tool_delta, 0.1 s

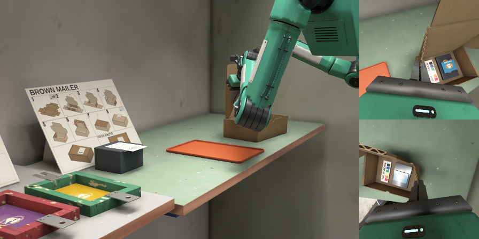R 397 215 2122, -24 97 7, 27 0 96, 2. L 221 242 1905, -27 75 60, 91 0 41, 3. Base. Camera 418, 0 17 99, 100 0 0

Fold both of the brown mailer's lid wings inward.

R501491501495500517502 L501511501512500487502 B500500500
